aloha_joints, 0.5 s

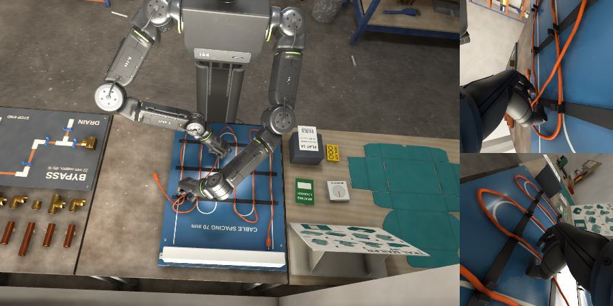R joints 55 34 -101 115 34 -42 12, 347 15 22, 15 -2 -99, 12 99 0, 13, tips 14 21 90, 14 58 92, 5 36 63, -8 34 55, -18 33 50. L joints 57 3 -77 48 105 -56 -122, 534 -104 32, 35 -37 -86, 72 70 0, 13, tips 14 -22 91, 14 -57 91, 5 -36 62, -8 -34 55, -18 -32 50. Torso joints 783. Base. Camera 914 -16 1137, -46 6 -89, -3 100 9
[0.994, 0.054, -1.345, 0.829, 1.839, -0.984, -2.131, 0.16, 0.014, -0.022, 0.091, 0.014, -0.057, 0.091, 0.005, -0.036, 0.062, -0.008, -0.034, 0.055, -0.018, -0.032, 0.050, 0.967, 0.588, -1.767, 2.003, 0.586, -0.725, 0.206, 0.16, 0.014, 0.021, 0.090, 0.014, 0.058, 0.092, 0.005, 0.036, 0.063, -0.008, 0.034, 0.055, -0.018, 0.033, 0.050, 0.783, 0.000, 0.000, 0.000]

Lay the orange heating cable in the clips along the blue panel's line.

[0.994, 0.054, -1.345, 0.829, 1.839, -0.984, -2.131, 0.05, 0.014, -0.027, 0.091, 0.015, -0.049, 0.092, 0.005, -0.036, 0.062, -0.008, -0.034, 0.055, -0.018, -0.033, 0.049, 0.967, 0.588, -1.767, 2.003, 0.586, -0.725, 0.206, 0.06, 0.015, 0.026, 0.090, 0.015, 0.049, 0.092, 0.005, 0.036, 0.063, -0.008, 0.034, 0.055, -0.018, 0.033, 0.050, 0.783, 0.000, 0.000, 0.000]
